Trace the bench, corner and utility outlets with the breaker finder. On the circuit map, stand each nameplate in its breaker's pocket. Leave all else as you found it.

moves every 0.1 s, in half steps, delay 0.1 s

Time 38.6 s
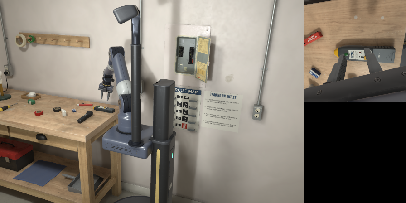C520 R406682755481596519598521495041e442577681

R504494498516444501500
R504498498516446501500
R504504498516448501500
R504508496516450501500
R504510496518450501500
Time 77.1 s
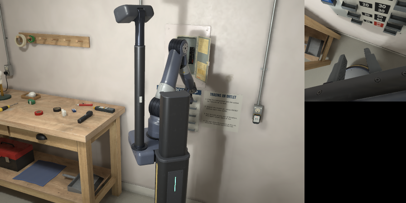C520 R550679698477586545595509531040e537558635

R368502545496472502500
R368502545496474502500
R372502544498474502500
R370502544500474502500
R370502544500474502500
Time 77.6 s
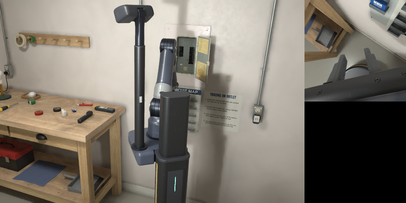C520 R514680709467588534584511553040e523559644

R368502545500474502500
R370502542500476502500
R372500542502476502500
R372500544504476500500
R372502544504478500500
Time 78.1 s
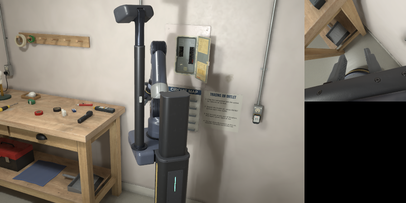C520 R479681721460588525569512572040e508564654

R372504542504478502500
R370504542504478502500
R370504542506480500500
R370506542508480500500
R374508540508480502500
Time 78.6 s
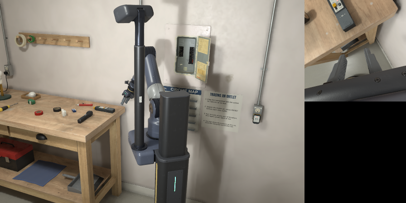C520 R443683732456588519553508585040e491574663

R374512542508482502500
R376514542508482500500
R390516535508484500500
R413514526506488500500
R451508514
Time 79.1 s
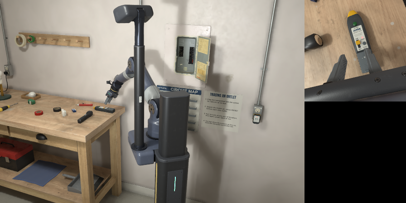C520 R410687743454587517537502593040e474592670

R486502507502498502500
hold
hold
hold
hold
R504496498
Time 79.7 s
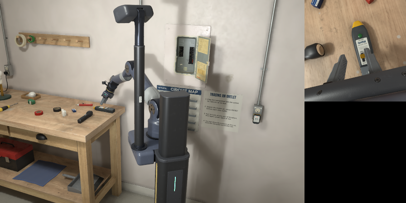C520 R403688745453587517535500594040e471597672

R506496498
hold
hold
R504526500
R504552502500502500500
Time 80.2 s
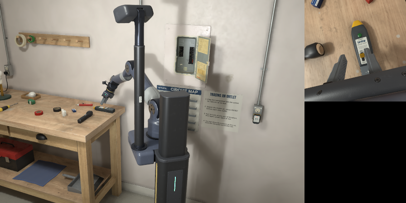C520 R404688745453587517535500594040e471597672

R504552502
R502532500
R504516498
R504506498
R504488498
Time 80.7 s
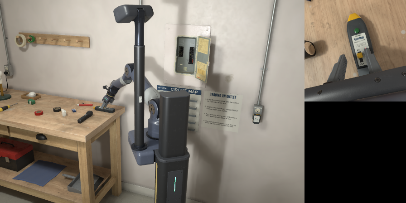C520 R404697745453586518535500594040e470602674

R504472500
R511480511500500500500
R517500523500500500530
R515512517
hold
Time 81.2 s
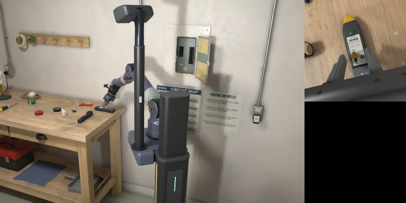C520 R406696749453587517535500594046e471602675

R502498498
hold
hold
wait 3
R500528498500500500491
R500554500500500500467
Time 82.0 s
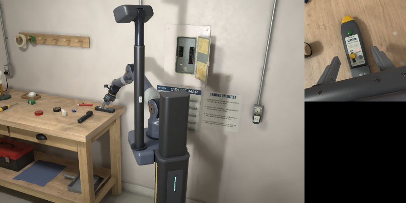C520 R406696749453587517535500594070e471603675

R500542500
hold
hold
hold
hold
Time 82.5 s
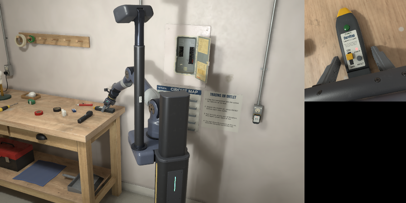C520 R406704749453587517535500594064e470608677

hold
hold
hold
hold
R506458498500502500500
R512418495500506500500
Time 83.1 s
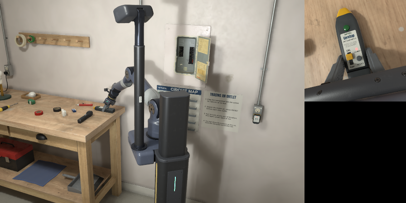C520 R406704749454587517535500594046e470608677

R529388489500516496500
R551384479500528492500
R565382475500536492500
R573386472502540494500
R575390472504542494500
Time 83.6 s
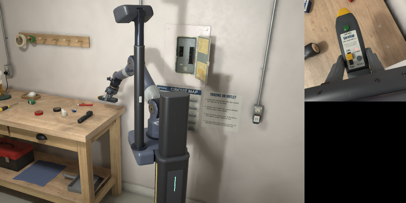C520 R415677745461589526553498585046e476585666

R577388470504542496500
R575392468506540498500
R577392468508540500500
R576392466510542500500
R578388466512542499500
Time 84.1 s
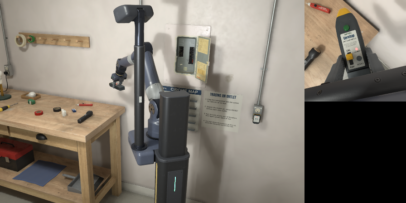C520 R435648738477588543581492559046e489563646

R578388466514542501500
R578390466516542503500
R580390466518542503500
R580390466518542503500
R581388468520544505500
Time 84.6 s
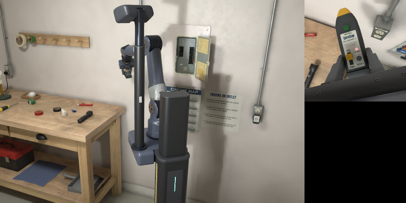C520 R456619729496580560597489522046e501552623

R583390470524544507500
R587388474526544507500
R587392480528542507500
R577404486526538507500
R566420491522532505500
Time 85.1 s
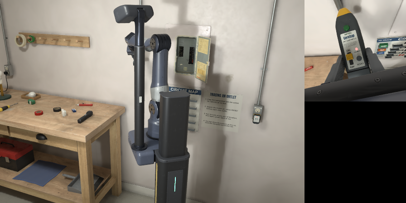C520 R479589721518565574598494481046e512549606

R538452496514520503500
hold
hold
hold
hold
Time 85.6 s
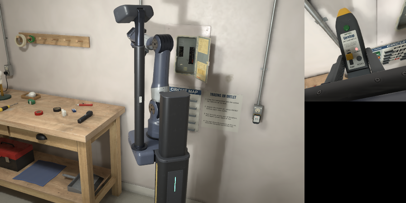C520 R487578720528557577594500465046e514549603

hold
hold
R500500500
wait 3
R537508488492500502500
R573518478482500505500
